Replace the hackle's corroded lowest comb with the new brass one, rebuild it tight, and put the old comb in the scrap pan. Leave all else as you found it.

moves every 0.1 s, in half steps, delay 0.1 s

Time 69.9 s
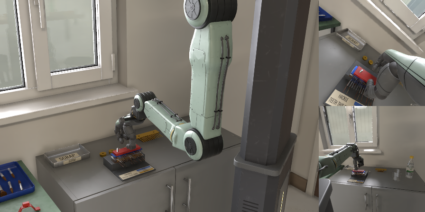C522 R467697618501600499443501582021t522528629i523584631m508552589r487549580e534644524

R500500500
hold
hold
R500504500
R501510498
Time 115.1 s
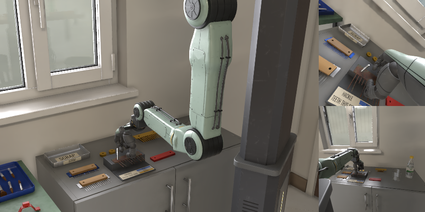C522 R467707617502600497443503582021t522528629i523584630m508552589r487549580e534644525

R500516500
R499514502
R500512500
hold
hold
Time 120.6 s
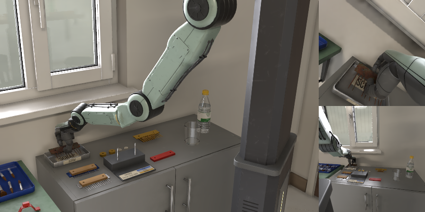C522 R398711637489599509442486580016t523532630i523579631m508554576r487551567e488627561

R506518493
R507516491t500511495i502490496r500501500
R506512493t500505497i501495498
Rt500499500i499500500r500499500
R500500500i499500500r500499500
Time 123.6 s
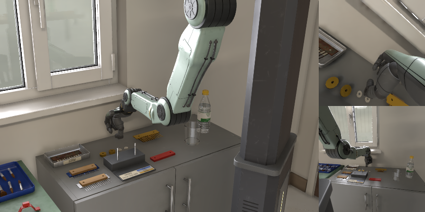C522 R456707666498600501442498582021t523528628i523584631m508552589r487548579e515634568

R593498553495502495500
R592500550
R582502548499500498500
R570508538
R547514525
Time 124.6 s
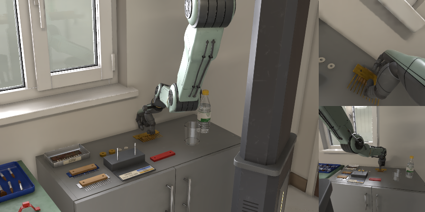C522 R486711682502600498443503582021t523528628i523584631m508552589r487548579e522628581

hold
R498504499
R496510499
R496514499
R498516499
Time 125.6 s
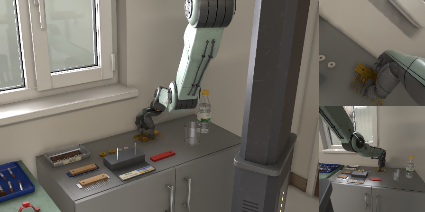C522 R485715682502600498443503582021t523528628i523584631m508552589r487548579e522627582

Rt500501501i500498500
Rt499505500i500495500
Ri501495500
Rt500504500i501495500
Rt500498500i500499500
R500502500t500502499i500496498m500500499r500500499
Rt501506497i501493496m500500496r500500496
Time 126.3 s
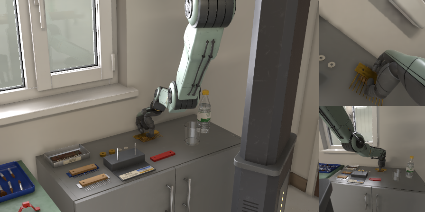C522 R485714682502600498443503582016t522531629i523579631m508552589r487548579e522627582

Rt501508497i502491496
Rm500500496r500500496
Rt501509497i502489496m500500496r500500497
Rm500500496r500500497
Rm500500496r500501497
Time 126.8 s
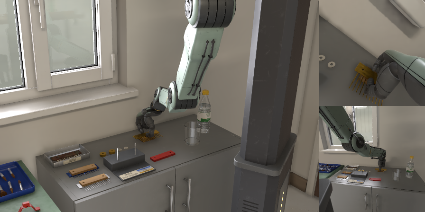C522 R485714682502600498443503582015t523532629i524579631m508552582r487548573e522627583

hold
Rm500500496r500501497
R501498498
R501492498m500501497r500501497
R498484499
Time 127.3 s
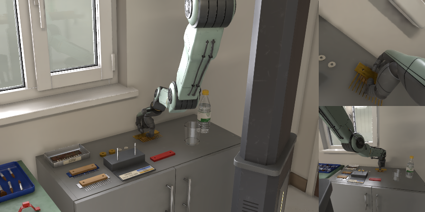C522 R485714682502600497443503582015t523532629i524579631m508553577r487550569e522627582

R499476498
R497474489m500501499r500502499
R495470480
R490464468
R486460455
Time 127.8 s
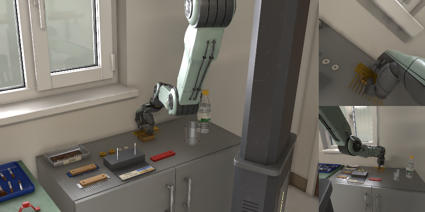C522 R484707679502600498443503582016t523532629i524579631m508554576r487552567e522630577

R483456441
R480454430
R477450425
R478450423496498499500
R479462426
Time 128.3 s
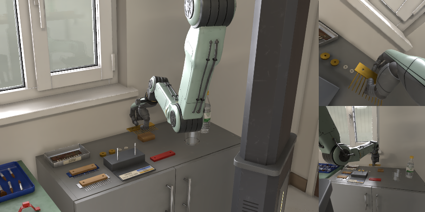C522 R478693658502600498443503582016t523532629i524579631m508554575r487552567e524640556

R480480430
R478490423
R473494410
R471496401
R471498401496500499500
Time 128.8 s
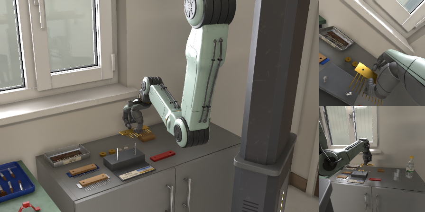C522 R472689635502600497443504582016t523532629i524579631m508554575r487552567e528644537

R474500412
R479506426
R485516448
R491522471
R495518488
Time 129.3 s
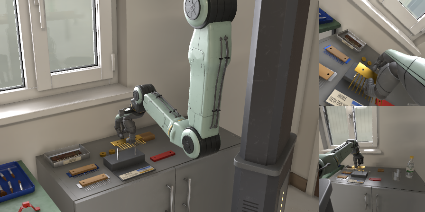C522 R467692618503600496443505582016t523532629i524579631m508554575r487552567e532644527

R499514496
hold
hold
hold
R501502502
R503506503
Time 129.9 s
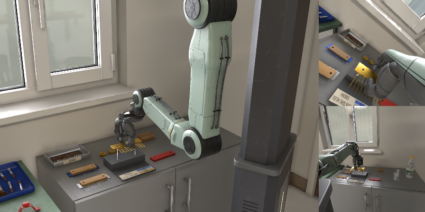C522 R467694617503600496443505582016t523532629i524579631m508554575r487552567e533644526

R503508503
R502508501
R500508500
R498506499
R498504499
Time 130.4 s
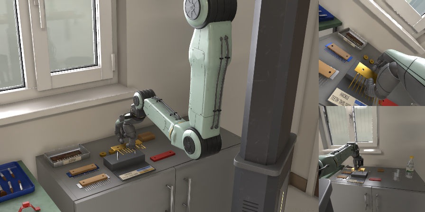C522 R467696617503600496443505582016t523532629i524579631m508554575r487552567e533644526

R500500500
hold
hold
R500512500
R500524500
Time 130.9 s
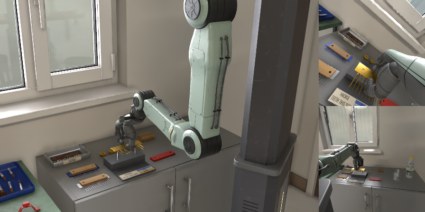C522 R467698617503600496443505582016t523532629i524579631m508554575r487552567e533644526

R501528498
R501526498
R500526500
R500526500
R500526500
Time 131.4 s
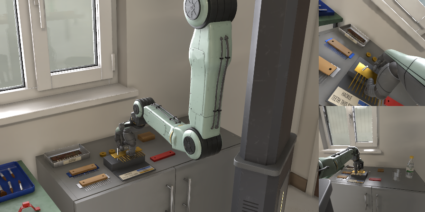C522 R467705617503600495443505582016t523532629i524579631m508554575r487552567e533644526

R500524500t500507496i501492497
R500514500t500503499i500497499
Rt500499500i500501500
hold
Rt500498500
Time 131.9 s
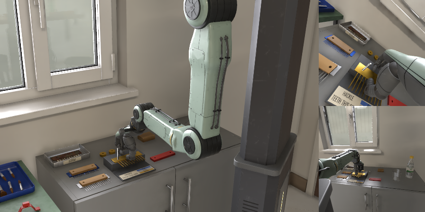C522 R467709617503600496443505582017t523531629i524580631m508554575r487552567e533644526

Rt500498500i500502500
Rt500496500i499504500
Rt500497500
Ri500502500
hold
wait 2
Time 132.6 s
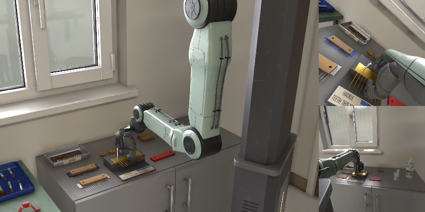C522 R467709617503600496443505582023t523527629i523583631m508554575r487552567e533644526

R500488500
R498472499
R494454492
R486438484t500501500i499501500m500499506r500498505
R479434478i499501499m500497509r500496508
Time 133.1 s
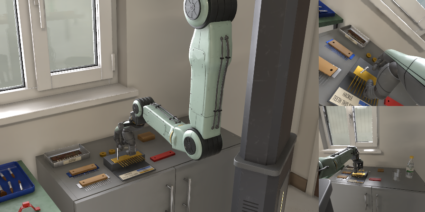C522 R466701616503600496443505582023t523527629i523583631m508554576r487552567e534644525

R476442475500498500500m500498509r500497508
R471462471t500501499m500500507r500499506
R466484466499500502500m500501505r500500505
R463506463
R460522458502500501500
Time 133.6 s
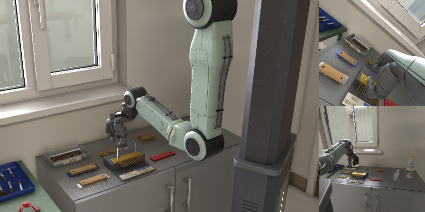C522 R458691608502600496442504582021t523529629i523584630m508552588r487548579e534644524

R454538450502500501500m500500501
R448550446
R447556444501500502500
R447556444
R454554450
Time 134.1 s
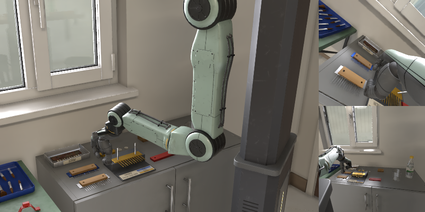C522 R444703593502600498443503582021t523529628i523584630m508552589r487549579e536644524

R463550461
R476540475
R489528489
R497514495
R501504498
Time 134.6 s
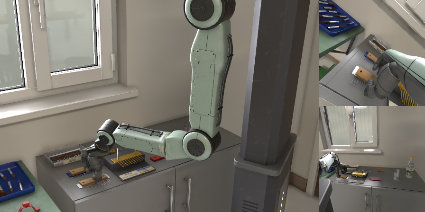C522 R437715586501600498443502582021t523529628i523584630m508552589r487549579e533644526

hold
hold
R500504500
R500510500
R500516500
R502518501
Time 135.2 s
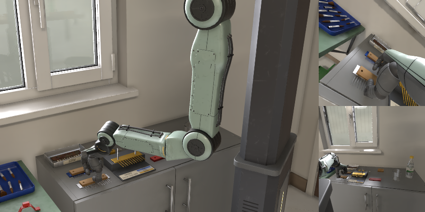C522 R437716586501600498443502582021t523529628i523584630m508552589r487549579e533644526

R500514500
R500510500
hold
hold
R500500500t499501500i500499500
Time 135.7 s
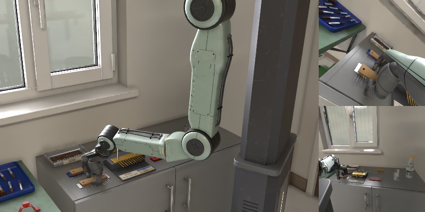C522 R437719586501600498442502582021t523529628i523584630m508552589r487549579e533644526

Rt500505500i501495500
hold
Ri500495500
Rt500498500i499500500
Rt500500499i500498499m500500499r500500499
Rt500504498i501495498m500499496r500500496
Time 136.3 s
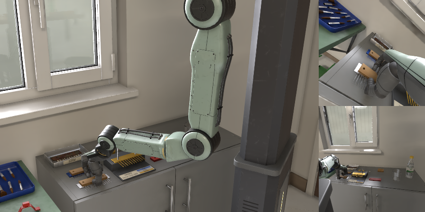C522 R437719586501600498442502582016t522531629i523580631m508552589r487549579e533644526

Rt500506498i501494497
Ri501495498m500500496r500500496
Rt500507498i501493498m500500496r500500497
Rm500500496r500500497
Rm500500496r500501497
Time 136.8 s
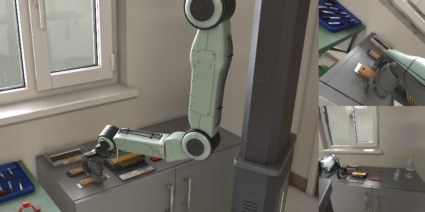C522 R437719586501600498442502582014t522533628i523579630m508552583r487549574e533644526

Rm500500496r500501497
R500500500
R500496500m500501497r500501497
R500490500
R500484500
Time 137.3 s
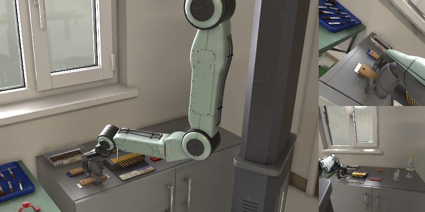C522 R437718586501600498442502582014t522533628i523579630m508553578r487550569e533644526

R502480501m500501498r500501498
R505470505
R508462508
R511450511
R514438516
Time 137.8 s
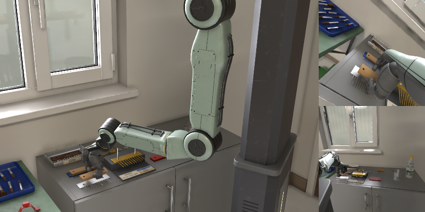C522 R438710587501600498442502582014t522533629i523579630m508554575r487551567e535644525

R519426522
R524424525
R524440525499500498500
R526460528
R536480541499502498500
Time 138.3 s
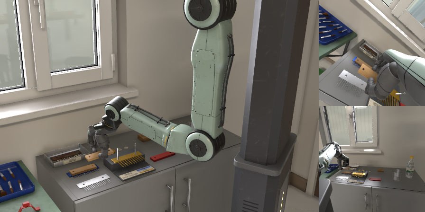C522 R444692593501600498442503582014t522533629i523579630m508554575r487551567e535644525

R551492556497502497500
R564494568497500497500
R569496575497500497500
R564500569497500495500
R553504556
